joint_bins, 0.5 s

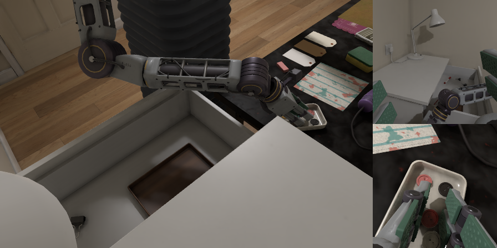R joints 27 25 -45 88 53 -52 155, 621 -18 35, 35 57 -74, 85 -53 0, 23. L joints 18 24 3 117 -81 74 -21, 540 136 447, 26 -96 -7, -90 -27 35, 112. Torso joints 377. Camera 881 -585 669, -55 36 -75, 63 77 -9

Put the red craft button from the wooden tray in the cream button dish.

129 129 129 132 128 124 131 87 128 128 128 128 128 128 128 255 128
